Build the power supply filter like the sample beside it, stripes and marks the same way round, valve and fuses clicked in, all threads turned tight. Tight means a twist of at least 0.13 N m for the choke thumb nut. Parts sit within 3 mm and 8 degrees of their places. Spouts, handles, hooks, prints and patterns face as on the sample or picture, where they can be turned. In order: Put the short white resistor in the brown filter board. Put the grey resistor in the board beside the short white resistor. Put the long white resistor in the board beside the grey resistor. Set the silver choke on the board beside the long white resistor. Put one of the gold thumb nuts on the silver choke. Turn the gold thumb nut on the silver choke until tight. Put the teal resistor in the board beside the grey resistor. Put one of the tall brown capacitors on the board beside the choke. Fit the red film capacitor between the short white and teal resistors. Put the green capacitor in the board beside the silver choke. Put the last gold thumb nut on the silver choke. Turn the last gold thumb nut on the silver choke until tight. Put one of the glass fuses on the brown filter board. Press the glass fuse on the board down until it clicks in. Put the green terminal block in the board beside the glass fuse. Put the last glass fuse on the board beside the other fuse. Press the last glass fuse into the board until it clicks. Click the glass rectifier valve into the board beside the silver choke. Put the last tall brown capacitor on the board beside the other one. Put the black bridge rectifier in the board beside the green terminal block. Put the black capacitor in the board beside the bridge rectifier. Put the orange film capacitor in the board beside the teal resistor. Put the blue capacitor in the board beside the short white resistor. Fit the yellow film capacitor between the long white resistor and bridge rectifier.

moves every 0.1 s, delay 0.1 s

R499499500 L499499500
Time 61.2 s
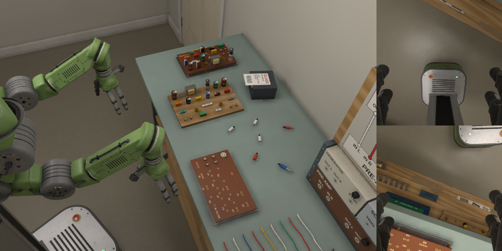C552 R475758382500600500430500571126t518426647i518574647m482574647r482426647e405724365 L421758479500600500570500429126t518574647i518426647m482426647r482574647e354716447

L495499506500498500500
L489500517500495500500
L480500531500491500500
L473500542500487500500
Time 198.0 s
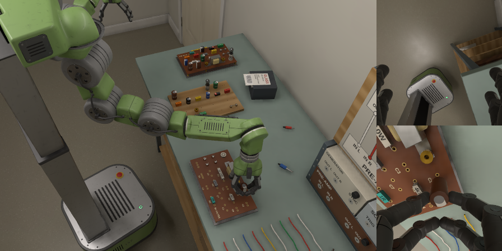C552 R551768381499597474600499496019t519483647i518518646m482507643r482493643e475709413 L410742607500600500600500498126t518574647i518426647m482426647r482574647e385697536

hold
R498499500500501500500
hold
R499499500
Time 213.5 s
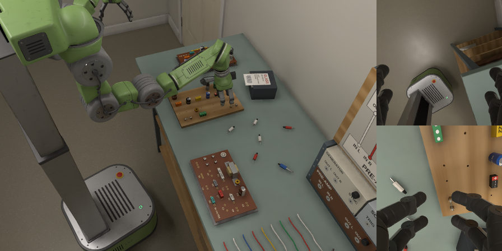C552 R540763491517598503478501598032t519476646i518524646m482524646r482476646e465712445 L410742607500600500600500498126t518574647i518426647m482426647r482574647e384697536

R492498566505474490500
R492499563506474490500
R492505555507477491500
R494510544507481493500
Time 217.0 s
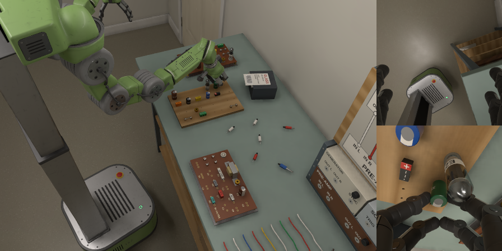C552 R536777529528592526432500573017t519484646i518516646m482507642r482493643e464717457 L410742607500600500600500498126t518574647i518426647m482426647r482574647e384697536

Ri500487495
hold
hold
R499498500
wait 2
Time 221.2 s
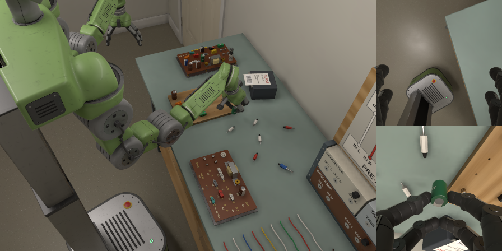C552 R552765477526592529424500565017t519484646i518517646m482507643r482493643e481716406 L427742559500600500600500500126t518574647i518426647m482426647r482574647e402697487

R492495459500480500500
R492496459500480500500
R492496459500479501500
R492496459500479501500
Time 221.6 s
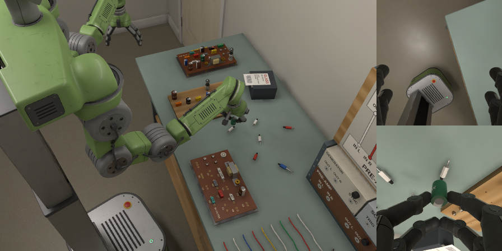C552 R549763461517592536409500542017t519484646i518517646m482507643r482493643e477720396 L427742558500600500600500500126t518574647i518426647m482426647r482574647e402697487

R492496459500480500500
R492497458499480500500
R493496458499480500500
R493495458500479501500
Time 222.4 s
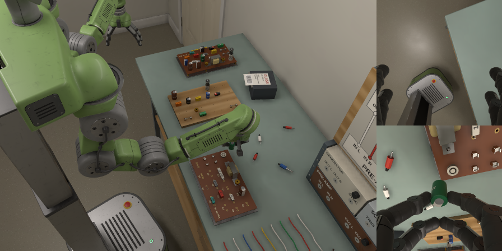C552 R542760428495592539401501486017t519484646i518517646m482507643r482493643e473720383 L427742558500600500600500500126t518574647i518426647m482426647r482574647e402697487

R492496459500479501500
R492497459500479500500
R492499459499480500500
R492503460499480500500
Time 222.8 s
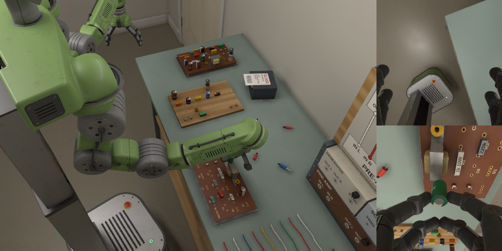C552 R539759412484592536409501458017t519484646i518517646m482507643r482493643e474717379 L427742558500600500600500500126t518574647i518426647m482426647r482574647e402697487

R492509462499481501500
R493515466500483501500
R495519477500488500500e502500496
R497521487499493500500e500504498
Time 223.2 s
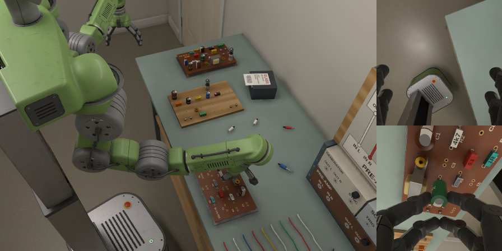C552 R536763397475592531423500437017t519484646i518517646m482507643r482493643e475715376 L427742558500600500600500500126t518574647i518426647m482426647r482574647e402697487

R497516494499497500500
R498510497
R499503499
hold
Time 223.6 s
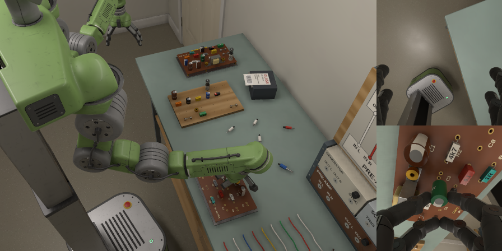C552 R535769395474592529425500433017t519484646i518517646m482507643r482493643e475717375 L427742558500600500600500500126t518574647i518426647m482426647r482574647e402697487

hold
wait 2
R500506498500501499500
R499512498500502499500
R499514498
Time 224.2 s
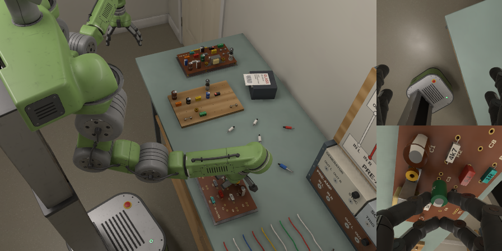C552 R535770395475592529425500434017t519484646i518517646m482507643r482493643e474718375 L427742558500600500600500500126t518574647i518426647m482426647r482574647e402697487

R499510499
R500506499
hold
hold
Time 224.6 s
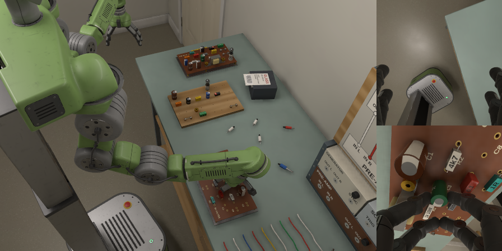C552 R535775394475592530424500435017t519484646i518517646m482507643r482493643e474721375 L427742558500600500600500500126t518574647i518426647m482426647r482574647e402697487

hold
hold
hold
R498500500
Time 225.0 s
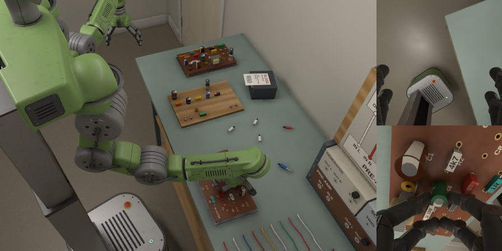C552 R535775394475592530424501435017t519484646i518517646m482507643r482493643e474721375 L427742558500600500600500500126t518574647i518426647m482426647r482574647e402697487

hold
hold
hold
Rt500505498i500494498m500499500r500501500
Rt500499500i500499500m500499500r500501500
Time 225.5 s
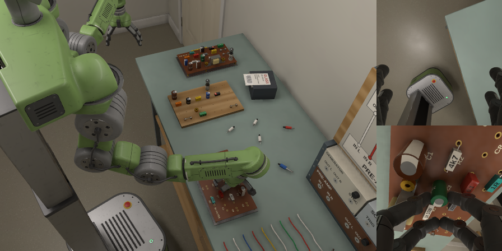C552 R535775394475592529424501435017t519484646i518517646m482507643r482493643e474721375 L427742558500600500600500500126t518574647i518426647m482426647r482574647e402697487

Ri500501500m500501500r500499500
Rt500498500i500501500m500502500r500498500
Rt500498500i500502500m500503500r500497500
Rt500497500i500503500m500503500r500497500
Ri500503500m500504500r500496500
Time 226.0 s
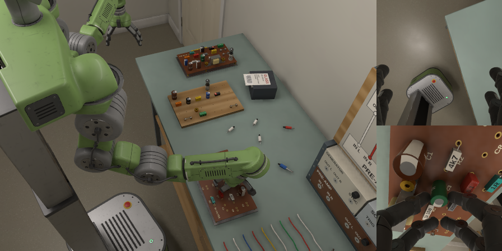C552 R535775394475592529424500435022t519481647i518519647m482509643r482491643e474721375 L427742558500600500600500500126t518574647i518426647m482426647r482574647e402697487

Rt500498500i500501500m500508502r500492502
Rm500509503r500491503
Rm500507503r500493503
Rm500505502r500495502
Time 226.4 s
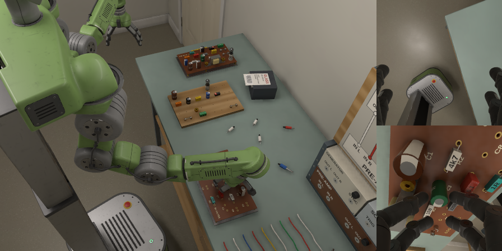C552 R535775394475592530424500435026t519479647i518521647m482517645r482482645e474721375 L427742558500600500600500500126t518574647i518426647m482426647r482574647e402697487

hold
Ri500501500
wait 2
R499486500
R499473503t500499500m500501500r500499500
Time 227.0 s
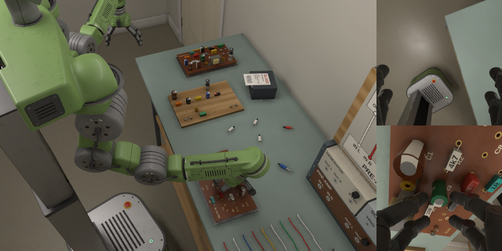C552 R535775394475592530424500435027t519479647i518522647m482521647r482479647e474721375 L427742558500600500600500500126t518574647i518426647m482426647r482574647e402697487

R497470520497499497500
R494479539493499494500
R493489553491498492500
R492497556491497492500
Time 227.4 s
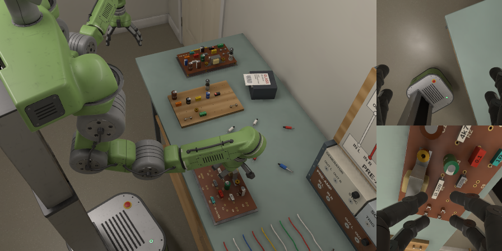C552 R534765405480595523425501434028t519478647i518522647m482522647r482478647e471717378 L427742558500600500600500500126t518574647i518426647m482426647r482574647e402697487

R491501557492497492500
R491502555493497493500
R490502555495498495500
R488502554496498496500
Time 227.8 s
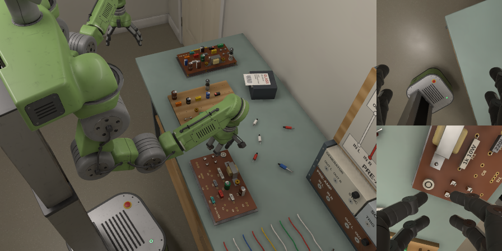C552 R531765428490599511428500431028t519478647i518522647m482522647r482478647e470719385 L427742558500600500600500500126t518574647i518426647m482426647r482574647e402697487

R486502554498497497500
R484502554499497498500
R483502554500497499500
R482502553501497499500
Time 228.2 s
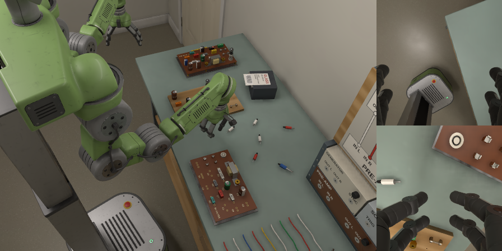C552 R525766451493600506430500428028t519478647i518522647m482522647r482478647e472718394 L427742558500600500600500500126t518574647i518426647m482426647r482574647e402697487

R481502551501497500500
R479502550502497502500
R477502550503497502500
R476503548503497503500
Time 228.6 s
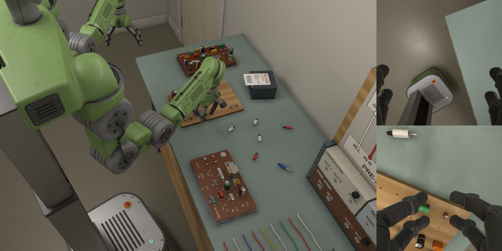C552 R517768472492599507434499425028t519478647i518522647m482522647r482478647e475716406 L427742558500600500600500500126t518574647i518426647m482426647r482574647e402697487

R477508544503497503500
R479514537503498502500
R486518524503499501500
R493518511502499501500
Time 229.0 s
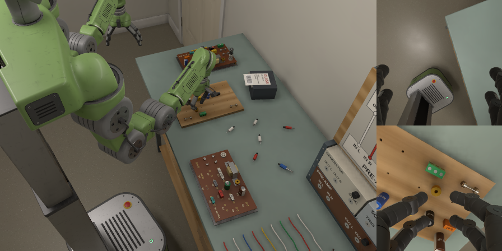C552 R508772490488599509437499423028t519478647i518522647m482522647r482478647e475713417 L427742559500600500600500500126t518574647i518426647m482426647r482574647e402697487

R498515502
R499509500
hold
R500500499
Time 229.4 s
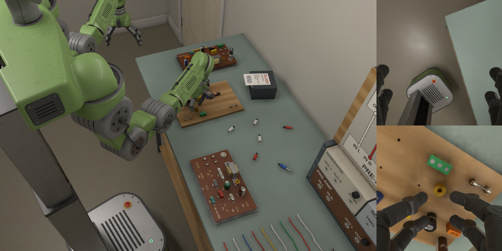C552 R507778492487599510437500422028t519478647i518522647m482522647r482478647e475715419 L427742558500600500600500500126t518574647i518426647m482426647r482574647e402697487

R500500498
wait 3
R500499498
R501498497
hold
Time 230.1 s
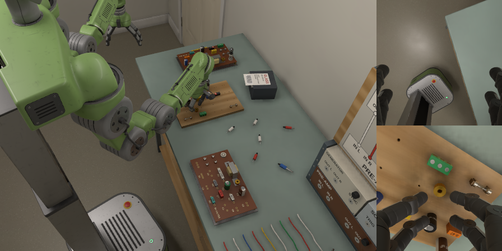C552 R507778492487599510437500422028t519478647i518522647m482522647r482478647e475715419 L427742558500600500600500500126t518574647i518426647m482426647r482574647e402697487

hold
hold
R499505499
R499509498
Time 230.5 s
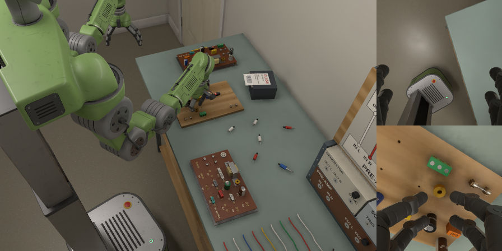C552 R507778492487599510437500422028t519478647i518522647m482522647r482478647e475715419 L427742558500600500600500500126t518574647i518426647m482426647r482574647e402697487

R499511498
R500508499
R500504499
hold
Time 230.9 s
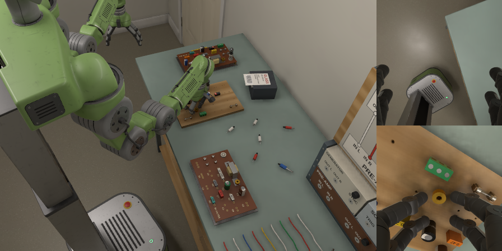C552 R507782492487599510437500422028t519478647i518522647m482522647r482478647e475716419 L427742559500600500600500500126t518574647i518426647m482426647r482574647e402697487

hold
Rt500505500i500495500m500495500r500505500
hold
Rt500505500i500495500m500495500r500505500
Rt500505500i500495500m500495500r500505500
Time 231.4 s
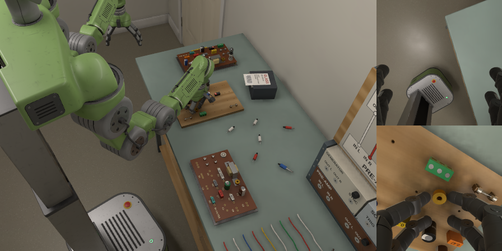C552 R507782492487599510437500422020t519482647i518518647m482518647r482482647e475716419 L427742558500600500600500500126t518574647i518426647m482426647r482574647e402697487

Rt500505500i500495500m500495500r500505500
Rt500505500i500495500m500495500r500505500
Rt500499500i500500499m500495500r500505500
Rt500499499i500500499m500495500r500505500
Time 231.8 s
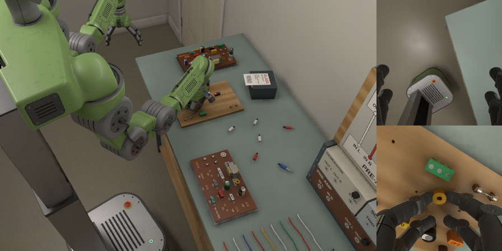C552 R507782492487599510437500422014t519486647i518516648m482512647r482488647e475716419 L427742558500600500600500500126t518574647i518426647m482426647r482574647e402697487

Rm500495500r500505500
Rm500495500r500506500
Rt500503500i500497499m500497499r500503499
Rt500506498i500492497m500493496r500506496
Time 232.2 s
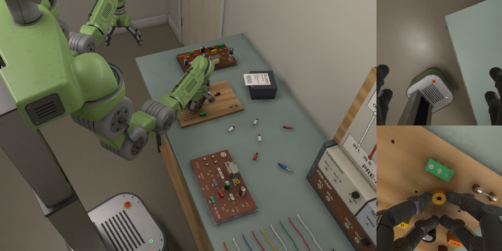C552 R507782492487599510437500422016t519484646i518516647m482507647r482493647e475716419 L427742559500600500600500500126t518574647i518426647m482426647r482574647e402697487

Rt500509497i500487495m500489494r500511494
Rt500509496i500486495m500489494r500511494
Rm500489495r500511495
hold
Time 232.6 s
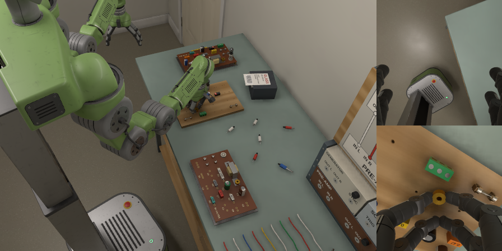C552 R507782492487599510437500422012t519486646i518514646m482505645r482494646e475716419 L427742558500600500600500500126t518574647i518426647m482426647r482574647e402697487

Rr500511495
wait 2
R500488497
R502478493
R509476476
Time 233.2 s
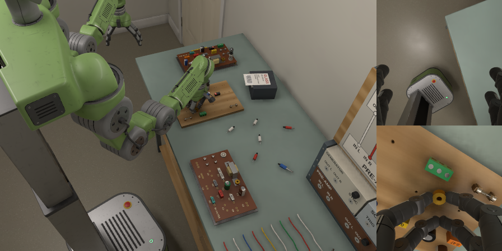C552 R507780491487599510437500422012t519487646i518514646m482506645r482494646e475716418 L427742559500600500600500500126t518574647i518426647m482426647r482574647e402697487

R516482458
R520488447
R522491444500501500500
R522494444
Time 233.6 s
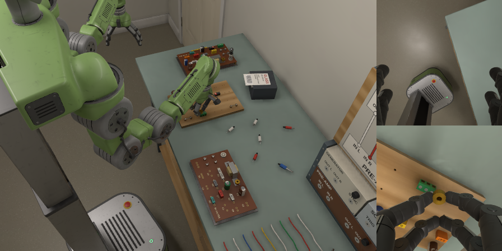C552 R512772478488599511437501422012t519487646i518514646m482506645r482494646e474717409 L427742559500600500600500500126t518574647i518426647m482426647r482574647e402697487

R522494445e499506474
R522495445e500506476
R522495444
R522494444
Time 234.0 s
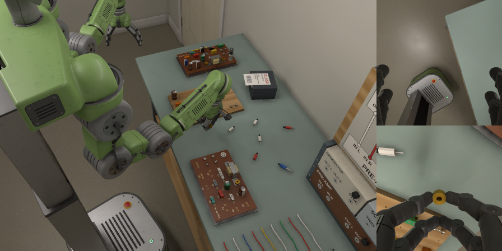C552 R521770456488599511436501423012t519487646i518514646m482506645r482494646e473720397 L427742558500600500600500500126t518574647i518426647m482426647r482574647e402697487

R521495444
R521496446
R520497449
R516499460
